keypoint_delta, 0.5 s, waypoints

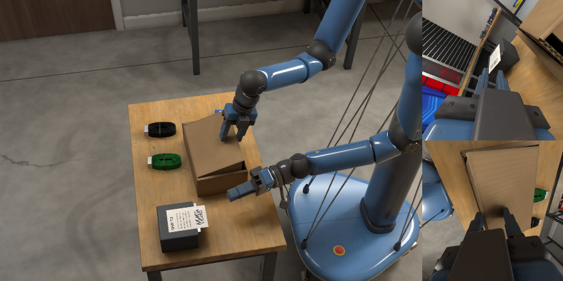R 45 1224 1108, -26 96 -6, -94 -27 -21, 46. L 44 1248 896, -92 11 -38, -3 93 36, 20. Base. Camera 1351, -1 75 67, 100 1 0

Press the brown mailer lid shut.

R464522492572489515576530516 L458517475515507469501502496 B500500500
